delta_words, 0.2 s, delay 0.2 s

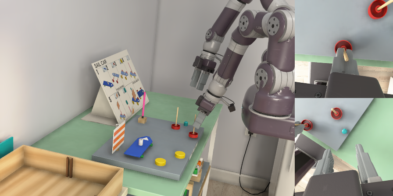R 254 435 1635, -24 96 -12, -45 0 89, 42. L 253 558 1485, -31 94 13, 38 0 93, 3. Base. Camera 642, 3 30 95, 100 -9 0

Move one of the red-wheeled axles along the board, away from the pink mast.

R right 0 L left 2 down 5 tipaway 0 open 25
